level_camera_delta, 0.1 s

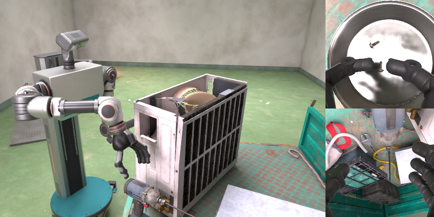R -98 578 808, 37 91 -18, 57 -7 82, 82, tips 0 -51 145, 23 49 147, 0 49 147, -23 49 147. L 28 890 1451, 59 79 16, -2 21 -98, 14, tips 0 17 129, 23 -102 130, 0 -15 130, -23 -103 129. Base. Camera 1583, 0 39 92, 100 -1 0

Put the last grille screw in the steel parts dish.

R500500500500500500501t500500500i500500500m500500500r500500500 L500500500500500500501t500500500i500499499m500500500r500500500
